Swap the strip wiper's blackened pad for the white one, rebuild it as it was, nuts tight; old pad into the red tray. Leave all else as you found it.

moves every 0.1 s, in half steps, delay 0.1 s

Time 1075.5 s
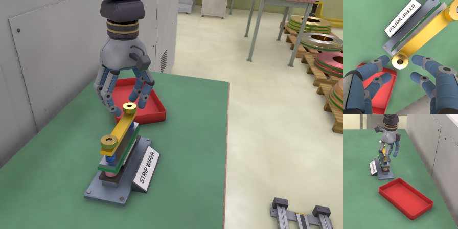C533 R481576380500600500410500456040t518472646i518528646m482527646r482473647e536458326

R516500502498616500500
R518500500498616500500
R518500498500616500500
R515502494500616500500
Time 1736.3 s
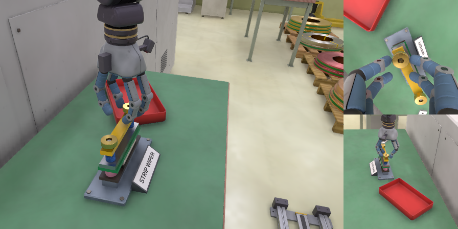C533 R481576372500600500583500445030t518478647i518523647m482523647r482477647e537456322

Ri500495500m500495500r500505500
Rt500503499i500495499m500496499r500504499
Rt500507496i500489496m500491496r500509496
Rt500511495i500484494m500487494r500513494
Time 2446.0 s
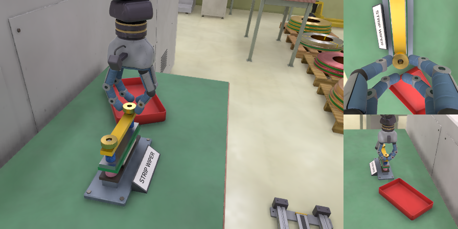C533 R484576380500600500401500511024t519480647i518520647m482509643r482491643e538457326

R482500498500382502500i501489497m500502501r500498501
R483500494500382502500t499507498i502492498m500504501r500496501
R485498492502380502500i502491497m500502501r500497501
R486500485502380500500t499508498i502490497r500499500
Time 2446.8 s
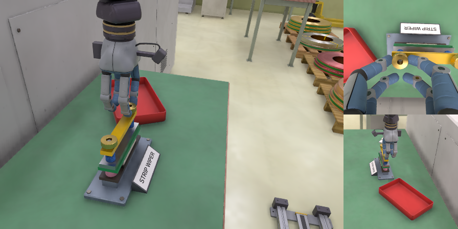C533 R479576376500600500508500400024t519479647i518520647m482510643r482490643e535458324

R500500484502404500500i502489496m500501500
R505500489500428500500t499507498i502492498m500503501r500497501
R505500495500460500500i502492497r500496501
Rt499506498i502494498m500504501r500496501
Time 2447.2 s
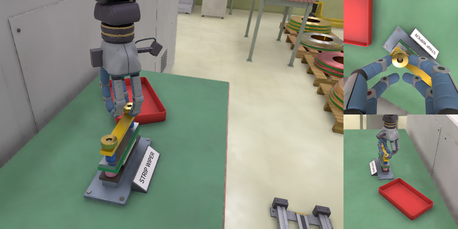C533 R480576373500600500556500417025t519479647i518520647m482511644r482489644e536457322

Ri502494498r500497501
Rt500507498i503492498m500501500r500499500
Ri502493498m500498500r500502500
R500500500500506500500t500502500i501497500m500499500r500501500
R498500500500514500500t500499500i500501500
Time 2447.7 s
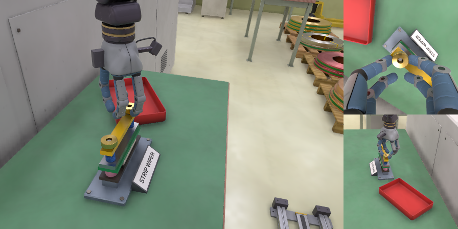C533 R480576373500600500557500418025t519479647i518520647m482513645r482487644e536457322

R498500502500528500500m500502500r500498500
R497500506500544500500t500499500i500501500
R497500510500570500500i500501500m500503500r500497500
R498500514498592500500t500497500i500503500m500504500r500496500
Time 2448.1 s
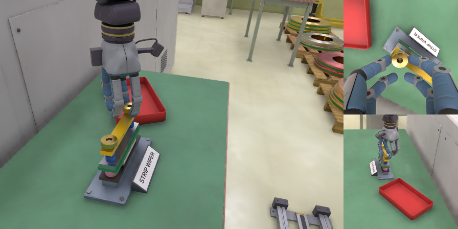C533 R479576374500600500536500407029t519477648i518522647m482514645r482485644e535457323

R500500516498604500500t500494499i500507500m500509501r500491501
R502502516500608500500t500493499m500511502r500490502
R504502516500608500500t500497499r500491501
R508500515500608500500i500501500m500506501r500494501
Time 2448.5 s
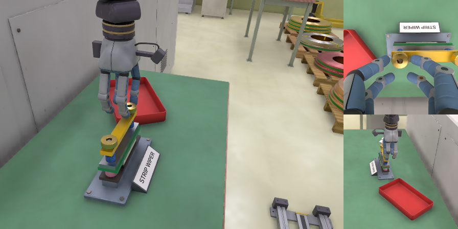C533 R479576377500600500474500403039t519472647i518527647m482521645r482478645e535458324

R512500513498608500500
R513500511498608500500t500501500m500502500
R515500508498608500500
R515500504500608500500
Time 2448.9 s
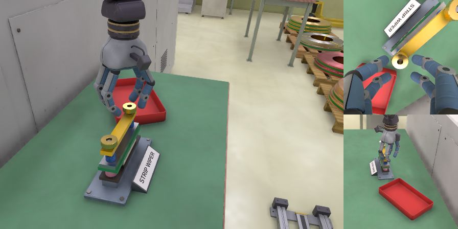C533 R481576380500600500410500456040t519472647i518528647m482527646r482473646e536458326

R516500502500608498500
R516500500500608498500r500499500
R516500496498608500500
R515500492498608500500
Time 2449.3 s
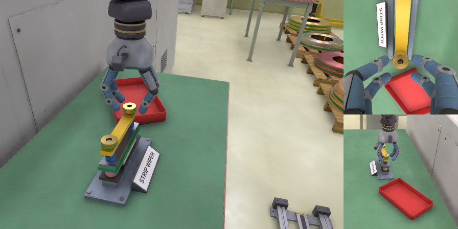C533 R484576380500600500402500520040t519472647i518528647m482528646r482473646e538458326

R513500490500606500500
R509500489500600500500
R505500491500566500500
hold
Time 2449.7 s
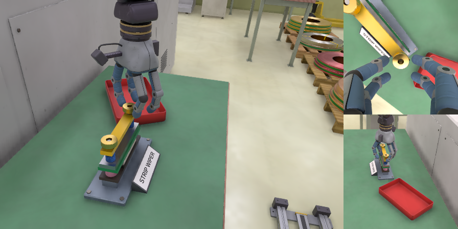C533 R487576378500600500441500581040t519472647i518528647m482528646r482472646e539456324

R500500500500504500500
hold
Rt500502500i500497499m500499500r500501500
Rt500505500i500494499m500495500r500505500
Rr500508500
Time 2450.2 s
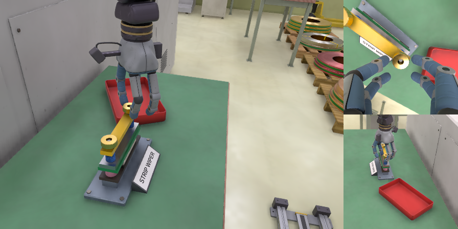C533 R487576378500600500451500587038t519473647i518527647m482527646r482472646e540456324

Rt500505500i500495500m500495500r500504500
Rt500505500i500496500m500495500r500504500
Rt500505500i500496500m500495500r500504500
Rt500502499i500497499m500498499r500502499
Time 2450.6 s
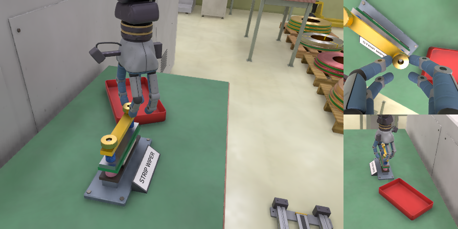C533 R487576378500600500451500587027t519479647i518522647m482520646r482479646e540456324

Rt500505497i500491497m500493497r500508497
Rt500510496i500485494m500488495r500513495
Rt500511496i500484494m500487495r500513495
R500500500500498500500t500511497i500484495m500490497r500510497
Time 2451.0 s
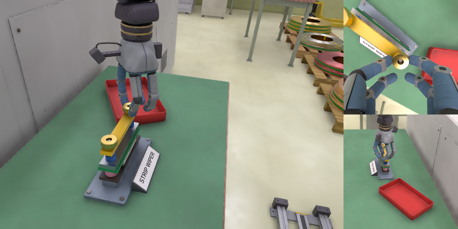C533 R487576378500600500451500587024t519480646i518520646m482510642r482490642e540456324

R500498502500490500500t500511497i500483495
R498498502500480500500r500502500
R496500504500460500500
R495500507500438500500
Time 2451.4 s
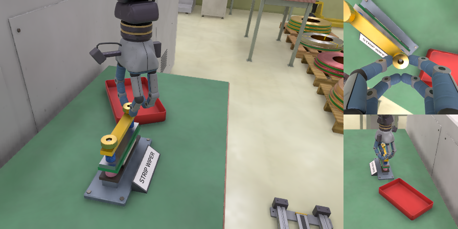C533 R487576378500600500439500579024t519480646i518520646m482507642r482493642e539456324

R491500509500416500500i500485495m500499500r500501500
R487500508500400500500t499509497m500501500r500500501
R485500508502390500500i500486495r500499500
R485498506502388502500t499508498i500488496m500502501r500498501
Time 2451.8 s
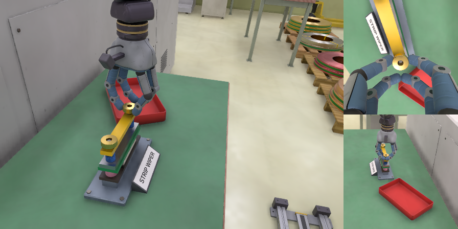C533 R484576380500600500403500526024t519480646i518520646m482508642r482493642e538457325

R484500502502388502500t499508497i500489496m500502501
R484498500502390500500
R484500498502390500500i501490497m500502501r500498501
R485500492500388500500t499507498i501490497m500502501
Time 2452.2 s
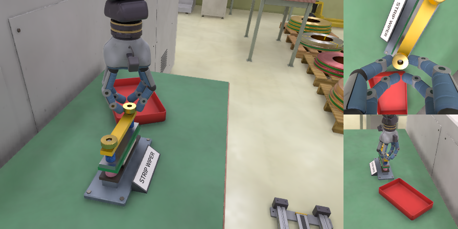C533 R482576380500600500408500460024t519480647i518520646m482509643r482491643e537458326

R485498492500388502500t499508497i501488496m500499500r500500499
R488500485500388500500i501489496m500500499r500500499
R490498485502388502500t499509497i501488496m500498499r500502499
R494500485502388502500t499511496i501486495m500497498r500503499
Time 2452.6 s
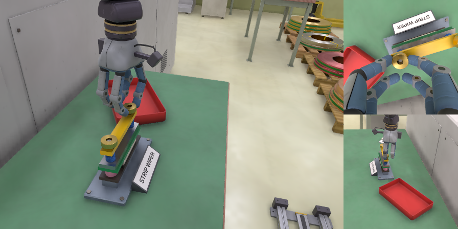C533 R479576377500600500472500404024t519479647i518519646m482509643r482491643e535458325

R500500484502390500500t499513496i501485495m500496499r500504499
R500500484500392500500i501485495
R502500486500408500500i501484494
R505500489500430500500t500511496i501485495
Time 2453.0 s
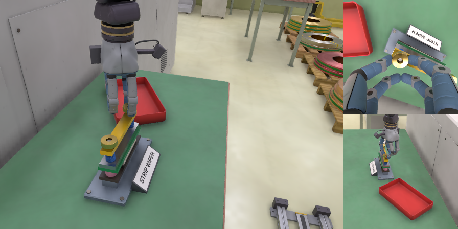C533 R479576374500600500537500407024t519479647i518520646m482507642r482493642e535457323

R501500494500460500500t499510496i501487495m500501500r500499500
R502500498t500509497i501488497m500502501
Rt499508497i501489497m500503501r500498501
Ri501489497m500502501
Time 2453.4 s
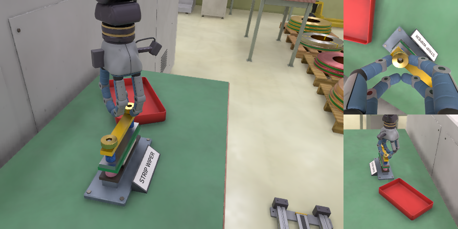C533 R480576373500600500558500418024t519479647i518520646m482509643r482491643e536457322

Rt499507498i501491497m500501500
R500500500500506500500t500502499i500497499m500499499r500500499
R498500502500514500500t501500500i500501500
R498500504500528500500t500499500m500500499
R497500506500544500500i500501500m500501500r500499500
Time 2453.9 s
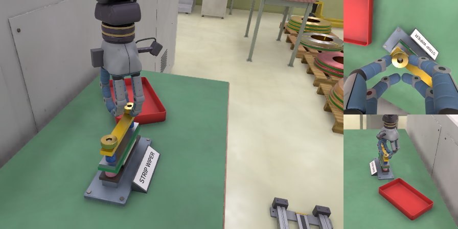C533 R479576374500600500549500413027t519478647i518521647m482508642r482492642e536457323

R497500510500574500500t500499500i500501500m500502501r500498501
R498500514500600500500t500497500i500503500m500504501r500496501
R500500518500612500500t500493499i500506499m500511502r500489502
R502500518498614500500i500506500m500515503r500485503
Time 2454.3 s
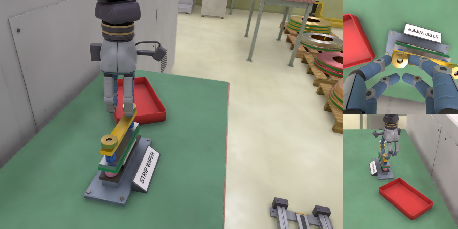C533 R479576376500600500499500400031t519476647i518523647m482511643r482489643e535458323

R506500515498616500500t500497500m500514503r500486503
R510500515498616500500m500510502r500490502
R512500513500616500500
R515502510500616500500m500503501r500497501
